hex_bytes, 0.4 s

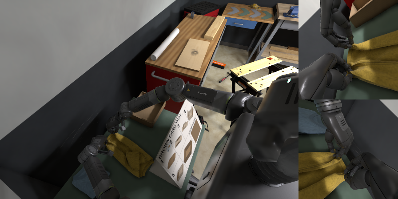R -243 840 442, 2 100 -5, -100 1 -6, 0, tips 15 45 122, 21 58 125, 4 55 124, -13 53 122, -27 55 109. L -307 873 363, -7 99 10, -3 9 -100, 0, tips 17 -46 121, 21 -60 125, 4 -55 123, -12 -55 122, -27 -57 110. Base. Camera 1689, -2 76 65, 100 2 0

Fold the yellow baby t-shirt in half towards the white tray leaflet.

800800800800800800FFF8008008008008008008008008008008008008008008008048027D07E981E7F0FFF8008008008008008007FD80D7F7800800800800800800800800800
